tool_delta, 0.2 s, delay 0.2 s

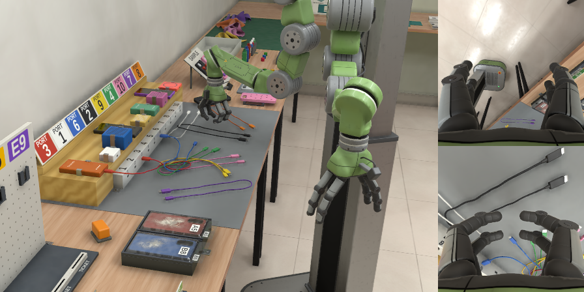R 4 825 2092, 1 100 1, 71 0 -71, 26, tips 18 -21 131, 18 21 131, -18 21 131, -18 -21 131. L 294 638 1112, 0 100 0, -93 0 -38, 126, tips 18 74 147, 18 -74 147, -18 -74 147, -18 74 147. Base. Camera 893, 1 41 91, 100 -3 0

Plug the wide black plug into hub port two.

R513522496501500438501t500500500i500500500m500500499r500499500 L500500500 B500500500
